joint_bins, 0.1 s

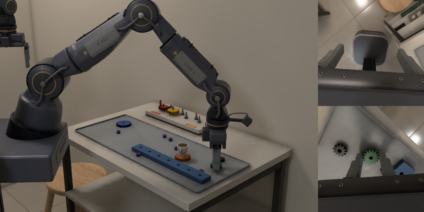R joints 92 37 -8 78 10 45 -7, 1 -703 27, 0 0 -100, -99 11 0, 34. L joints -34 33 -6 91 -15 67 37, 445 27 242, 0 0 -100, 0 -100 0, 110. Torso joints 538. Base. Camera -1173 -498 615, 95 -2 -32, -3 -100 -1

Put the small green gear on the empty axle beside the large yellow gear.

124 120 126 130 126 134 131 3 128 128 128 128 128 128 128 255 128 128 128 128
